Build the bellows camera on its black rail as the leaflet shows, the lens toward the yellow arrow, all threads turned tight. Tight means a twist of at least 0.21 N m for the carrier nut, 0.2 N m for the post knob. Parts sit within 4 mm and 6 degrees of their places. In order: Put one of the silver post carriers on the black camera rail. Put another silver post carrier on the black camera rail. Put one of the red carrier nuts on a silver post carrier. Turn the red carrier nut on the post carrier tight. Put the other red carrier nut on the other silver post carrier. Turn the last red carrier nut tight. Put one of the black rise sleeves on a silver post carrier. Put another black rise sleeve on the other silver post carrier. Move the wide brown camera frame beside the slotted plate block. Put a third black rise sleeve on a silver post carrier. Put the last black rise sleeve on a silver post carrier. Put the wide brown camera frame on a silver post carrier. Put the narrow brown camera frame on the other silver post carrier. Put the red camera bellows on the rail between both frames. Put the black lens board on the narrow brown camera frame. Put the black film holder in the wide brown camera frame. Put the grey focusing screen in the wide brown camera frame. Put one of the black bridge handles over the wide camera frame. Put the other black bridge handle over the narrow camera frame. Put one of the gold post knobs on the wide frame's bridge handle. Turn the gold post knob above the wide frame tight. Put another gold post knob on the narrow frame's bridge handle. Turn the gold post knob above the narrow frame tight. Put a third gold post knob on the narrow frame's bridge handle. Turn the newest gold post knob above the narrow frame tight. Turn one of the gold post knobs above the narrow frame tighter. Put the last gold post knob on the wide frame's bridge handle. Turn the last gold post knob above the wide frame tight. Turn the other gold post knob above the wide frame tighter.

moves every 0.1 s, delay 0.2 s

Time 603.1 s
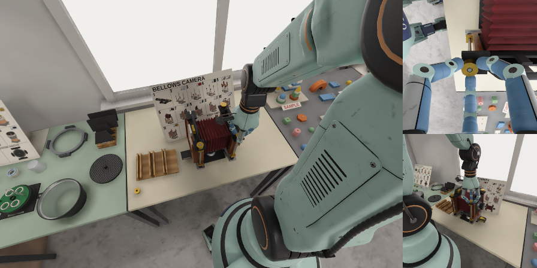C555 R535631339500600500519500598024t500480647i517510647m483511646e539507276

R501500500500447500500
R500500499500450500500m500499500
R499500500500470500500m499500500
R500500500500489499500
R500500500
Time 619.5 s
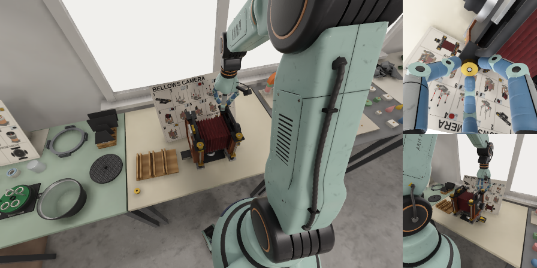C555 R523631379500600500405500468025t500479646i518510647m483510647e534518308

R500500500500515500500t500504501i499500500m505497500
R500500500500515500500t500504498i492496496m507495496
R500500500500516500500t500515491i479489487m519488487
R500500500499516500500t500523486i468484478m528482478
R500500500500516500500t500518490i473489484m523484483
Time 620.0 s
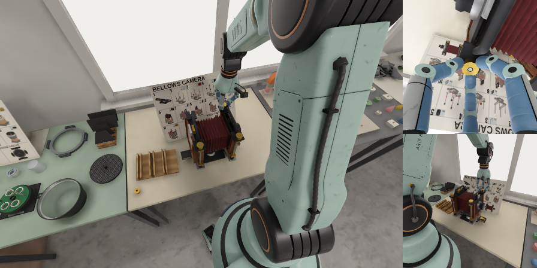C555 R523631379500600501400500495020t500482646i517507647m486510647e534518307

R500499500500516500500t500518490i472490483m523483482
R500499500500516500500t500520489i468490480m525480480
R500499500500516500500t500523487i465490477m527477477
R500499500500516501500t500524486i463491475m527476475
R500499500500516501500m527475475
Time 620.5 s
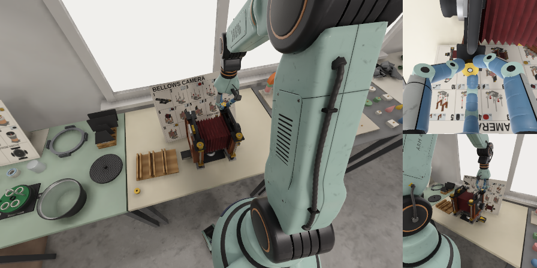C555 R524631379500600500403500525018t500483645i517503646m489512646e534518308

R500499501500516500500i463493476m526474475
R499499501500515500500
R499499501500511500500i462495476m525472475
R500499501500508500500
R499499501500506500500i461496476m525471474
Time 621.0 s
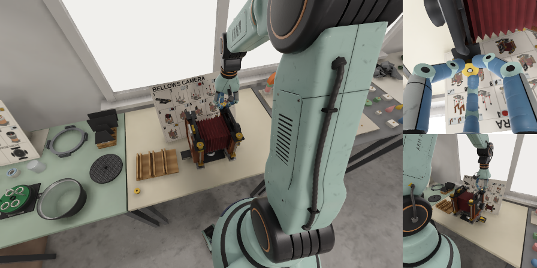C555 R524631379500600500412500548018t500484645i517502646m489513646e534518308

R499499501500506500500
R500499501501506500500t501523486i461497476m525470474
R500499501501506500500
R500499501500506500500t501523486i460499476m524469474
R500500500500499500500
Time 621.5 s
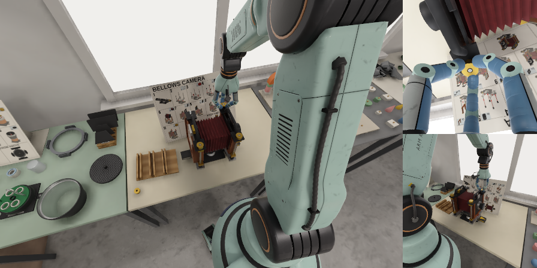C555 R524631379500600501418500557018t500483645i517503646m489512646e534518308

Rt501524486m523468474
Rt501525485i473484479
R498500498t501525485i495481491m528485478
Rt500521488i501485499m525502487
Ri500487497m525502486
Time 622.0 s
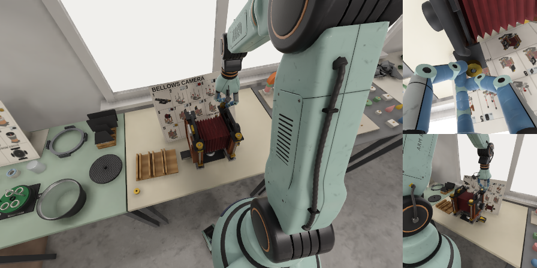C555 R524631379500600500418500557012t500488643i486505631m492488638e533518308

R495499502500504500500t500523486i495487493m527501484
R493499503500511501500t500526485i491486491m530499483
R493499503500515501500t500527484i491486490m531498482
R493500502500515501500t500529483i490486490
R493501502500511501500t500530481i489485488m532498479
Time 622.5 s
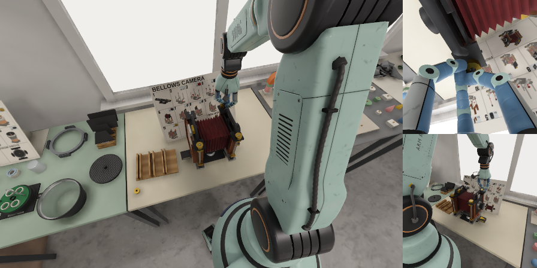C555 R524631379500600500425500566010t500486647i489502635m492488640e533518308

hold
Rm533498478
Ri490485486
hold
R498500501500500500500
hold
R496501501
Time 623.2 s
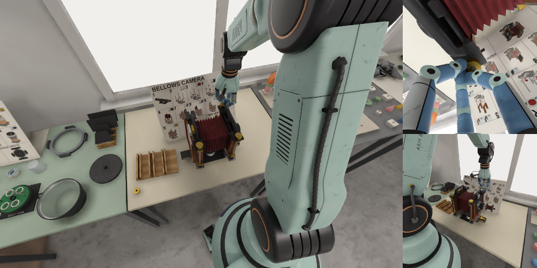C555 R524631379500600500434500575011t500487647i489502636m491488642e533518308

hold
R499500500500500500500i490486486m533498477
Rt500528481m532499477
Rt500526482i491487486
Ri492487486m531499477
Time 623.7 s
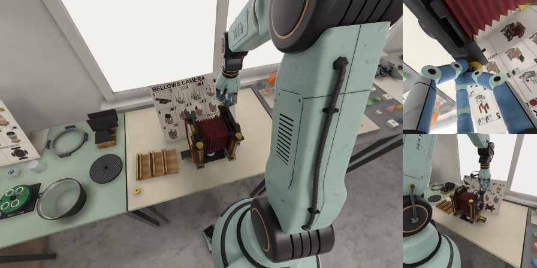C555 R525631379501600499434501575009t500489647i489502636m491488642e534518308

hold
R499500500500500500500t500524483i493488487m530500478
Rt500523483m529500478
hold
Ri494488488m528499480
Rt500519486i494490489m525498481
Rt500507493i505496498m514504491
Rt500489500i524507507m494515502
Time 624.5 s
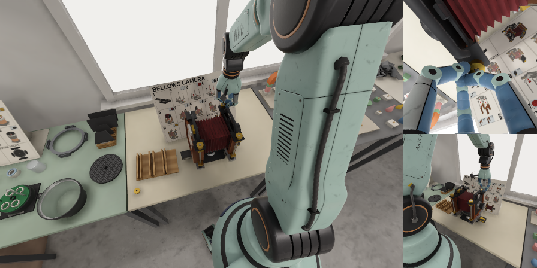C555 R526631378501600499435501576006t500492644i489504634m490490640e534518308

Rt500479503i535514511m481523507
Rt500480504i530514509m480521508
Ri523511508m487513504
R500503500t500497501i518507508m497505502
Rt500501500i517505508
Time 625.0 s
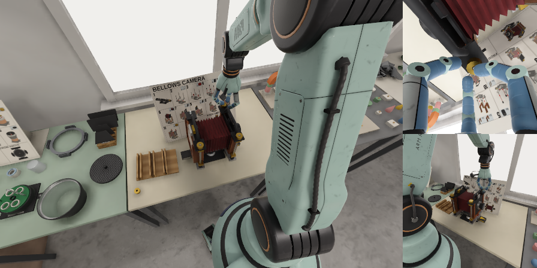C555 R525630379501600500435501576035t500472646i514513640m474512646e534518307

Ri517504509m502500500
Ri518504509m503499500
Rt500501500i519504509
Rt500501500i520505509m502499500
Rt500501500i521505508
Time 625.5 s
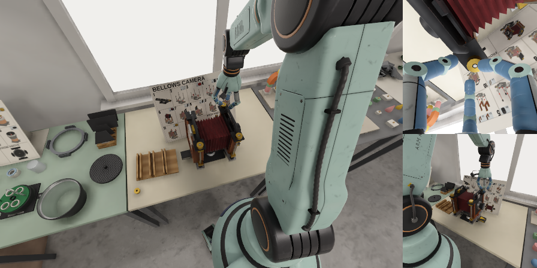C555 R525629379500600500435500576036t500472647i517512643m475515647e534517307

Ri522506508m501499500
Ri524506507
Ri525507507m501499500
R498508498t500501500i526507507m501499500
R493507499i527507507
R490506500500499500500i528508507
R493502501i512505502
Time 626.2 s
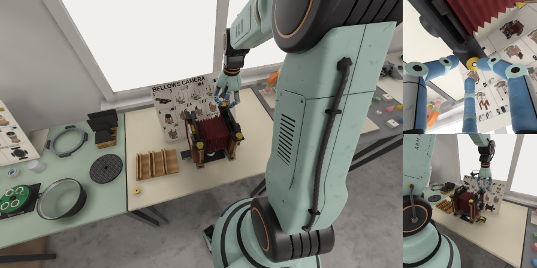C555 R525629380500600500435500576033t500473647i517511645m477513647e534517307

R498493501i488498496
R501492500i483496495
R500494500i487497496
R500497500i493498498
R500499500
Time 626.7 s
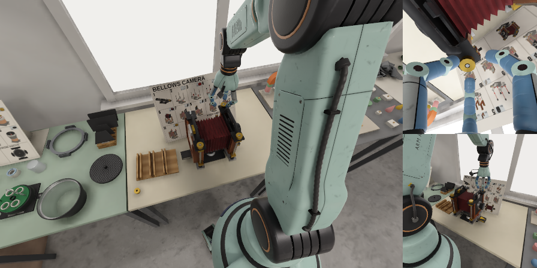C555 R523628380500600500434500575040t500474647i527514648m477513647e534517306

hold
hold
R502500500500496499500t500503500i497499500m503499500
R503500500500491499500t500506498i492495497m508496497
R502500500500481500500t500502500i498499500m502499500
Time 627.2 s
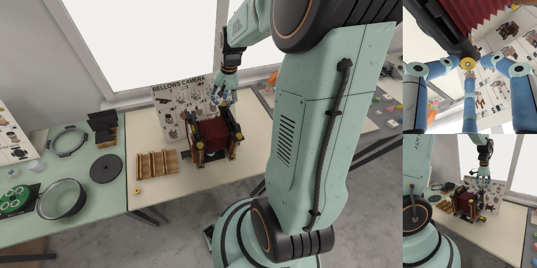C555 R523627380500600500434500575036t500474647i523513647m477513647e534517306

R501500500500471500500t500508497i490494496m510494496
R500500499500465500500t500499501i502501501m498501501
R500500499500463500500
R500500500500463499500i505503502
R500500500500464499500
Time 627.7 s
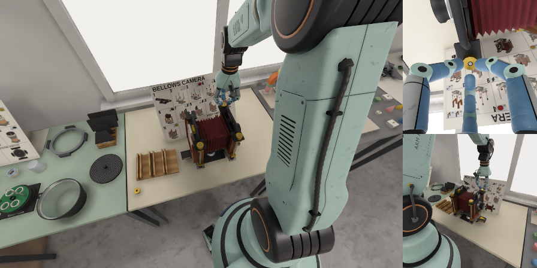C555 R524627379500600500406500535023t500480646i516509645m484509645e534517306

R500500500500467500500
R500500500500473500500
R500500500500480500500
R500500500500486500500
hold
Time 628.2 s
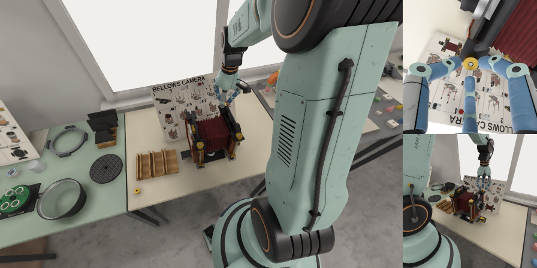C555 R524627379500600500403500476030t500477647i520511646m480511646e534517306

hold
R500500500500500500500
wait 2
R500503500
R500505500
R500505500
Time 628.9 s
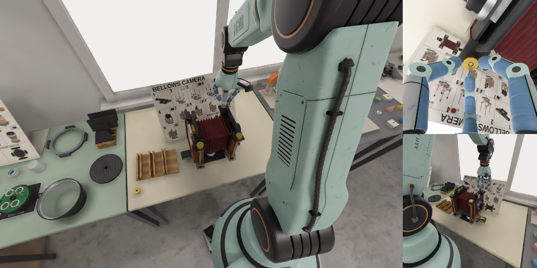C555 R524627380500600500405500468030t500477647i520511646m480511646e534517306

R500504500
R500504500
R500505500
R500505500
R500504500
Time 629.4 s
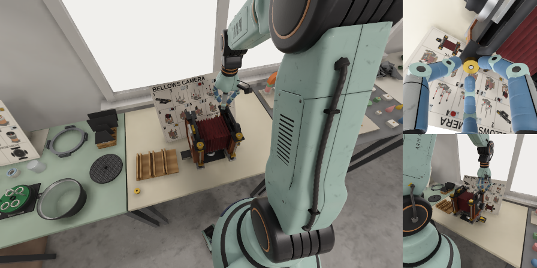C555 R524630380500600500405500468030t500477647i520511646m480511646e534518307

hold
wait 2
Rt500505500i496498500m503498500
hold
Rt500505500i496498500m503498500
Rt500505500i501500500m504498501
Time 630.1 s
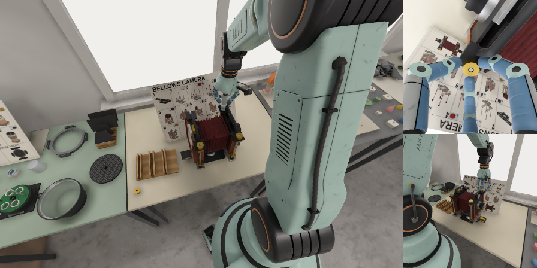C555 R524631380500600500405500468028t500478647i519511647m481511646e534518308

Rt500501500i497498499m501500500
R500501500t500511494i484491491m514492492
Rt500518490i474485484m523487485
Rt500518490i475485484m523487485
R500500500500502500500
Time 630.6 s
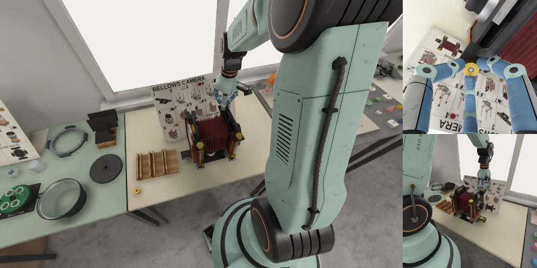C555 R524631379500600500405500468020t500484646i517510646m484509646e534518308

R500499500500508500500
R500499500500513500500
R500500500500515500500i476486485
R500500500500516500500
R500499499500516500500t500518490i474488484m521486486
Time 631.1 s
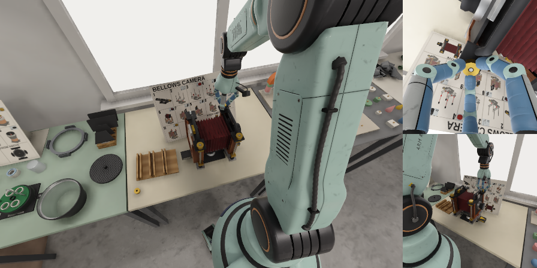C555 R524631379500600500402500481019t500484646i517508646m486509646e534518308

R500499499500516500500t500521488i469487481m523485484
R500500499500516500500t500523486i466487477m525483481
R499500499500516500500t500525485i464486475m526482479
R499499499500516500500i463488475
R499499499500515500500
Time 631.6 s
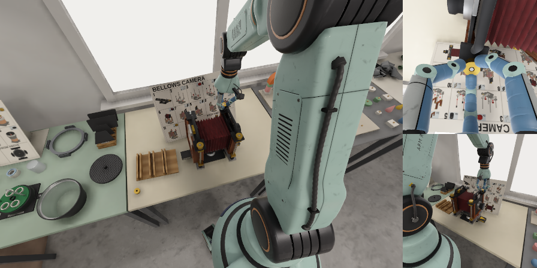C555 R524631380500600500401500511018t500485646i519505646m488509645e534518308

R499500499500511500500
R499499499500507500500i462490475m524481480
R499499499500506501500
R498499499500506501500
R498499499500506500500t501524485i461491475m523480480
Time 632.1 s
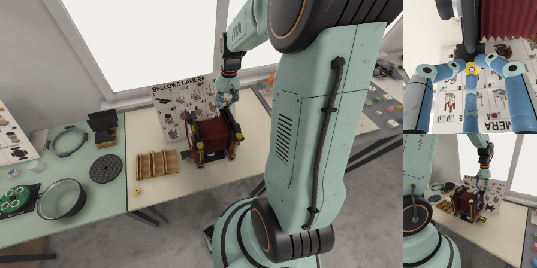C555 R524631380500600500405500532018t500485646i520505646m488509645e534518308

R498499499500506500500
R498499499500506500500
R499500500500500500500t501524485i460492475m523480480
R499500500500497500500
Rt501524485i460493474
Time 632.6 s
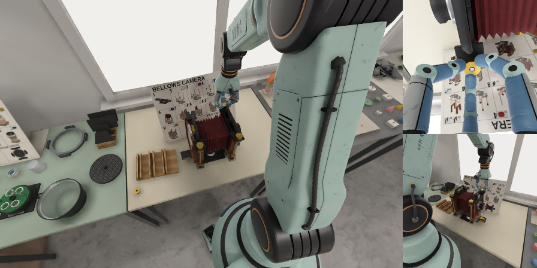C555 R524631380500600499408501539018t500485645i520505646m488508644e534518308

Rt501524485
Rt501524485
Rt501522486i461491474m524483481
R498499500501499500500t501511494i481493491m512491492
R498499499501496500500t500499500i500499500m501500500
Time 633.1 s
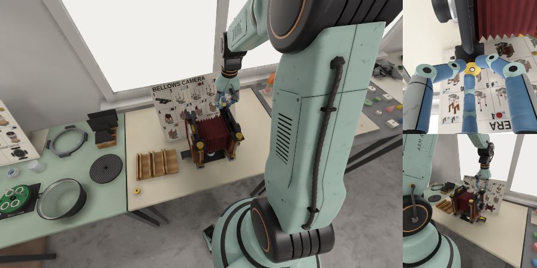C555 R524631380500600499407501536017t500485645i519507646m487507645e534518308

R498499499501493500500t500498500i502501500m498501500
R498500499500493500500t500497500i503503500m497502500
R498500499500494500500t500494500i503505500m495504500
R499500499500494500500t500493500i501504500m494505501
R500499500500495500500i500503500
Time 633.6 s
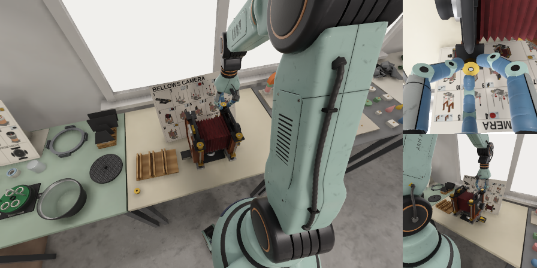C555 R524631379500600500404500527025t500481646i522508647m483508645e534518308

Ri499502500m498502501
Rt500500501
hold
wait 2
R500491500t500498500i502501500m498501500
R499482499
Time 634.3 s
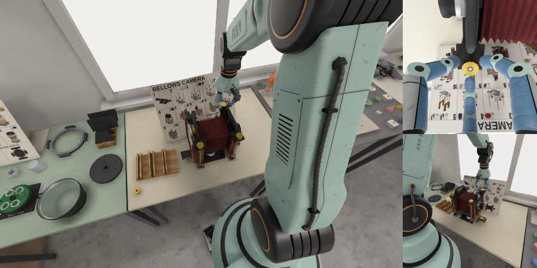C555 R523631379500600500402500522034t500475647i522512647m479513646e534518308

R496478496500498500500i501501500
R490477492500496500500
R482481486500494500500
R473486479500492500500
R463491471500488500500
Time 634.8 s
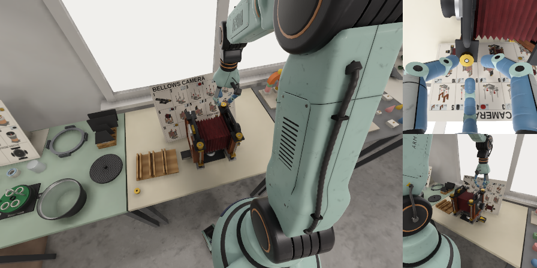C555 R521622378500600500402500519038t500473647i523513647m477514646e534515302

R455495465500485500500
R452498463499485500500
R451499463499485501500
R451502463499484501500
R452506463499484501500
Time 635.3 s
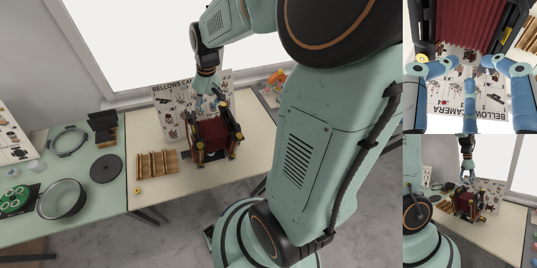C555 R500617362501600501400501497038t500473647i523513647m477514646e531511291

R454516465499485501500
R456526466499486501500
R457532468500486501500
R458533469500487501500
R458534468499487501500
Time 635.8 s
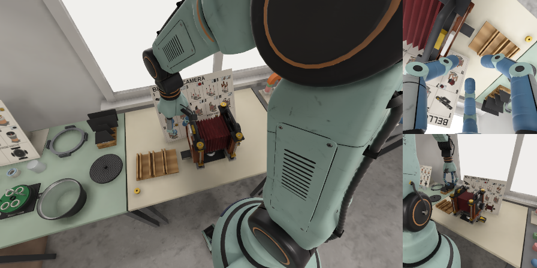C555 R475624342501600501405501468038t500473647i523513647m477514646e523511288

R458534468499487501500
R457534469500487501500
R457534469500487501500
R458535469499486501500
R459534469499487501500
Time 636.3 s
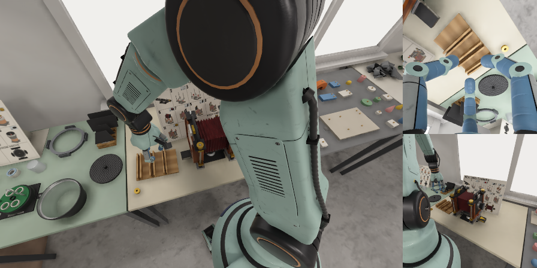C555 R452642325501600501416501446038t500473647i523513647m477514646e506518291

R460534470500488501500
R464534473500489501500
R474537481500491501500
R485539490500495501500
R493542496
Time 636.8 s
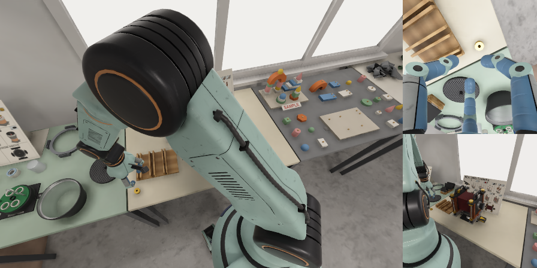C555 R431660308501600501431501428038t500473647i523513647m477514646e485531290

R497541500
R500534501
R500522501
R500510500
R501503500
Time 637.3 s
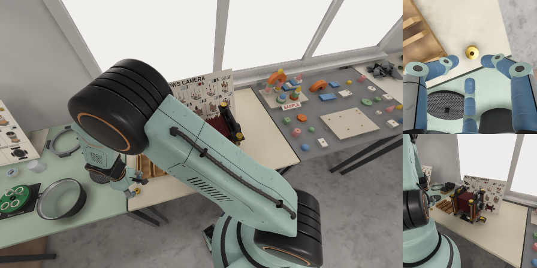C555 R427681305500600500434501425038t500473647i523513647m477514646e473545292

hold
R500500500
hold
R500502499500499500500
R501504499
R501505498
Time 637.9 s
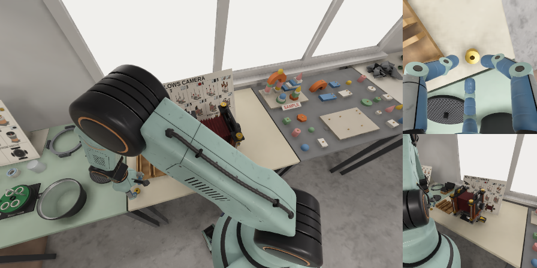C555 R427684305500600501434500425038t500473647i523513647m477514646e472547292

R501505498
R501505498499500500500
R501504498
R501504499500499500500
R501505500
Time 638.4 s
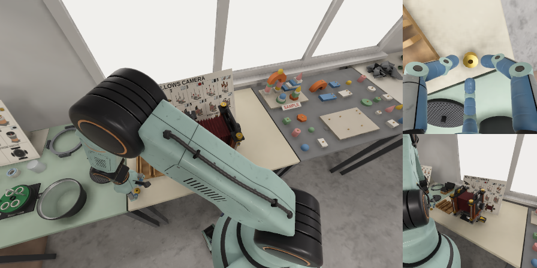C555 R427686304500600500435500424038t500473647i523513647m477514646e471548292

R500506500
R500505500
R500505500
R500505500
R500505500
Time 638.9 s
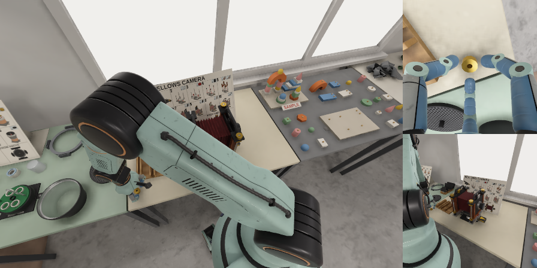C555 R427689304500600500435500424038t500473647i523513647m477514646e470550293

R500505500
R500505500
R500504500
R500500500
hold
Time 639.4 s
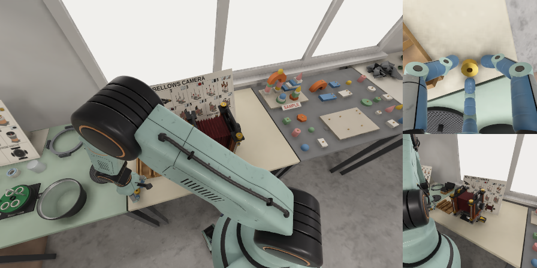C555 R427692304500600500435500424038t500473647i523513647m477514646e469552293

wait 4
Rt500503500i498499500m501499500
Rt500506500i496497500m504498500
Ri496497500
Rt500506500i496497500m504498500
Rt500506500i495498500m504498500
Rt500506500i495498500m504498500
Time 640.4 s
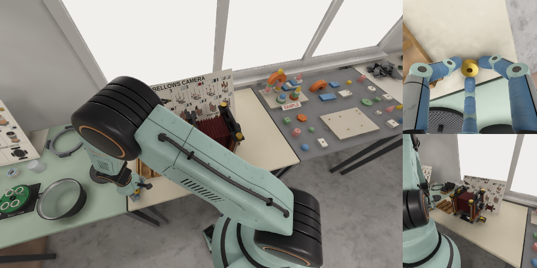C555 R427692304500600500435500424029t500479647i520511647m480512646e469552293

Rt500501500i495497500m504498500
Ri500500499m504497500
Rt500505498i495497498m503498499
Rt500509496i491495495m507496496
Rt500512495i487493494m510495494
hold
Rt500509496i488492494
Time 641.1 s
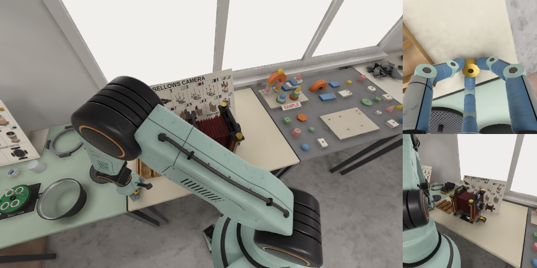C555 R427692304500600500435500424021t500483647i517510647m484509647e469552293

hold
hold
R500488500
R500475500
R501460500
